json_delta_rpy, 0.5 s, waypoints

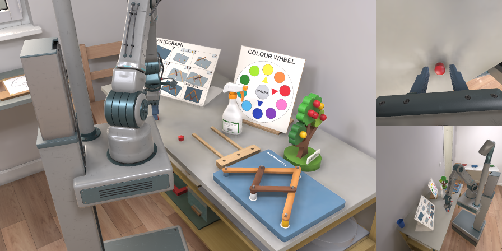R 200 378 25, 0 0 -100, -26 -97 0, 40. Camera 2 -1087 852, 19 83 -52, 97 -25 -4

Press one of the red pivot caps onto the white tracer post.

{"arm": {"position": {"x": 0.0, "y": 0.0, "z": -10.0}, "rotation": {"roll": 0.0, "pitch": -0.3, "yaw": -0.3}, "grip": 0.00}}
